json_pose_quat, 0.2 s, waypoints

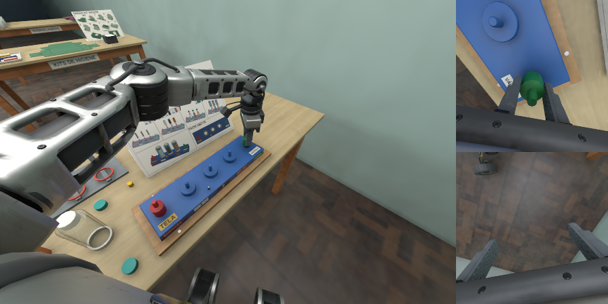R 330 -431 229, 1 0 -100, 100 9 1, 110. L 571 66 72, 0 0 -100, 93 36 0, 34. Base. Head 15 46. Camera 118 21 464, 67 18 -72, 26 -97 0
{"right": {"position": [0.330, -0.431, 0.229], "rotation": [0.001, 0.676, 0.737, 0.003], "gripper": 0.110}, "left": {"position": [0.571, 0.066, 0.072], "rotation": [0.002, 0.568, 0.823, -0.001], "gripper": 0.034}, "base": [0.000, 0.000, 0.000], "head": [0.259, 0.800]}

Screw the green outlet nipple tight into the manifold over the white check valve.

{"right": {"position": [0.329, -0.431, 0.228], "rotation": [0.002, 0.674, 0.739, 0.001]}, "left": {"position": [0.572, 0.066, 0.067], "rotation": [-0.001, 0.570, 0.822, 0.002], "gripper": 0.024}, "head": [0.244, 0.789]}
